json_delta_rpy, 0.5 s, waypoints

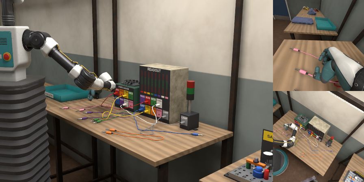R 368 -333 917, -20 41 -89, 90 44 0, 12, tips 18 28 106, 18 66 108, 6 44 74, -10 40 67, -21 39 59. Base. Camera -1643 -1044 1435, 96 18 -21, 18 -98 0

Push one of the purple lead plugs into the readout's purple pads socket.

{"arm": {"position": {"x": -1.1, "y": 1.3, "z": 0.9}, "rotation": {"roll": -0.1, "pitch": 0.0, "yaw": 0.0}, "thumb": {"thumb_x": 0.1, "thumb_y": -0.3, "thumb_z": 0.0}, "index": {"index_x": -0.1, "index_y": -0.1, "index_z": 0.0}, "middle": {"middle_x": 0.0, "middle_y": 0.0, "middle_z": -0.1}, "ring": {"ring_x": 0.0, "ring_y": 0.1, "ring_z": -0.3}, "little": {"little_x": 0.5, "little_y": 0.1, "little_z": -0.2}}, "base": {"forward": -26.0, "left": 0.1, "turn_left": -11.5}}
